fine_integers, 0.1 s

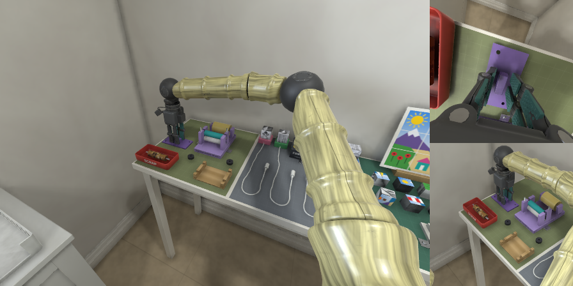R 878 -192 27, 0 0 -100, 64 -77 0, 30. Base. Head -25 34. Camera 131 -38 497, 75 -35 -56, -42 -91 0
87790,-19162,2704,-29548,-10651,-14,2999,0,0,0,-4381,5935

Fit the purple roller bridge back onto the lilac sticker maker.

87827,-19181,2751,-29552,-10652,-18,1,3,0,1,-4365,5943
